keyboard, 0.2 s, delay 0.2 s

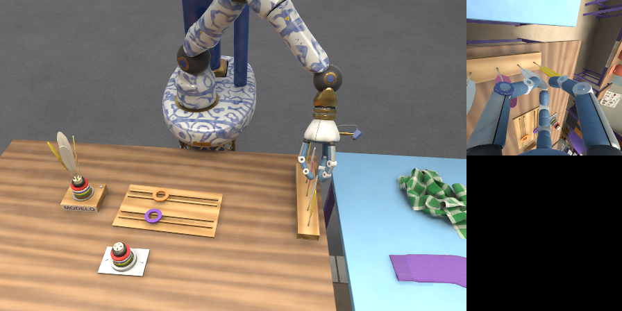R 231 712 674, -6 82 -57, -54 -50 -67, 19, tips 0 -18 147, 15 8 147, -15 9 147. Base. Camera 885, 0 69 72, 100 -1 0

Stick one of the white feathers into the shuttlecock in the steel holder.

> f3
